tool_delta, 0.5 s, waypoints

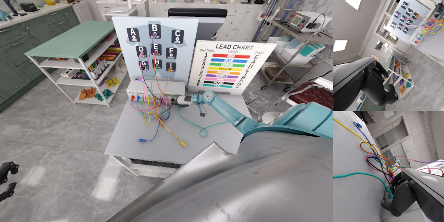R 76 566 492, -28 87 40, -93 -34 9, 1, tips 19 36 106, 19 58 108, 6 46 63. L -488 416 53, -25 83 49, -3 50 -86, 13, tips 18 -27 107, 17 -67 108, 7 -43 74. Base. Head -33 52. Camera 598, 0 79 62, 100 0 0

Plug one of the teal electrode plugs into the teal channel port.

R505501499499501500499t499507497i502490494m500500499 L500500500500500500499t500500500i500500500m500500500 B500500500 E500500
